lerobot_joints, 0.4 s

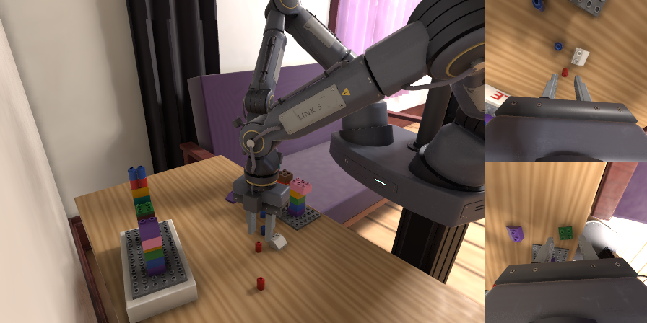R joints 12 43 16 113 -54 39 -78, 421 -186 49, 0 0 -100, -82 -58 0, 50. L joints 5 59 25 85 -53 56 -94, 530 96 55, 1 0 -100, -63 78 0, 33. Torso joints 489. Base. Camera 721 558 455, -29 -86 -42, -95 32 -1
{"right_j1.pos": 11.7, "right_j2.pos": 43.0, "right_j3.pos": 15.9, "right_j4.pos": 112.8, "right_j5.pos": -54.4, "right_j6.pos": 39.1, "right_j7.pos": -78.1, "right_grip.pos": 45, "left_j1.pos": 5.3, "left_j2.pos": 59.2, "left_j3.pos": 25.5, "left_j4.pos": 85.3, "left_j5.pos": -53.2, "left_j6.pos": 55.7, "left_j7.pos": -93.8, "left_grip.pos": 30, "t1.pos": 488.8, "forward.pos": 0.0, "left.pos": 0.0, "turn_left.pos": 0.0}

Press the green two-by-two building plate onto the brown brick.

{"right_j1.pos": 11.3, "right_j2.pos": 45.3, "right_j3.pos": 14.4, "right_j4.pos": 112.3, "right_j5.pos": -56.2, "right_j6.pos": 37.3, "right_j7.pos": -76.6, "right_grip.pos": 45, "left_j1.pos": 5.3, "left_j2.pos": 59.2, "left_j3.pos": 25.5, "left_j4.pos": 85.3, "left_j5.pos": -53.2, "left_j6.pos": 55.7, "left_j7.pos": -93.8, "left_grip.pos": 30, "t1.pos": 488.8, "forward.pos": 0.0, "left.pos": -0.1, "turn_left.pos": 0.0}
